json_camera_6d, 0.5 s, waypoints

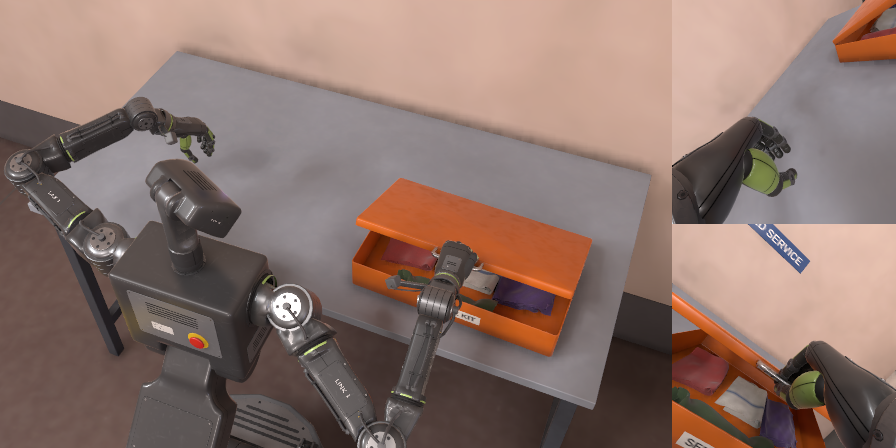R 263 85 1733, 24 15 96, 29 -95 7, 0, tips 16 43 124, 21 52 126, 4 48 122, -12 48 121, -26 54 110. L -355 -182 2029, 12 66 74, -79 51 -33, 24, tips 15 -27 124, 21 -66 125, 4 -66 125, -12 -67 122, -28 -69 109. Base. Camera 1562, -2 -67 -74
{"right": {"position": [0.263, 0.085, 1.733], "rotation": [-0.925, -0.261, 0.275, 0.291, -0.954, 0.072], "gripper": 0.000, "thumb": [0.016, 0.043, 0.124], "index": [0.021, 0.052, 0.126], "middle": [0.004, 0.048, 0.122], "ring": [-0.012, 0.048, 0.121], "little": [-0.026, 0.054, 0.110]}, "left": {"position": [-0.355, -0.182, 2.029], "rotation": [0.601, 0.546, -0.584, -0.791, 0.514, -0.333], "gripper": 0.024, "thumb": [0.015, -0.027, 0.124], "index": [0.021, -0.066, 0.125], "middle": [0.004, -0.066, 0.125], "ring": [-0.012, -0.067, 0.122], "little": [-0.028, -0.069, 0.109]}, "base": [0.000, 0.000, 0.000]}

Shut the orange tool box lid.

{"right": {"position": [0.262, 0.122, 1.743], "rotation": [-0.919, -0.277, 0.282, 0.308, -0.948, 0.074], "gripper": 0.000, "thumb": [0.019, 0.070, 0.110], "index": [0.019, 0.034, 0.118], "middle": [0.005, 0.046, 0.121], "ring": [-0.012, 0.045, 0.120], "little": [-0.027, 0.049, 0.109]}, "left": {"position": [-0.355, -0.181, 2.029], "rotation": [0.601, 0.547, -0.583, -0.791, 0.514, -0.333], "gripper": 0.024, "thumb": [0.015, -0.026, 0.124], "index": [0.021, -0.067, 0.125], "middle": [0.004, -0.067, 0.125], "ring": [-0.012, -0.067, 0.122], "little": [-0.027, -0.069, 0.109]}, "base": [0.000, 0.000, 0.000]}
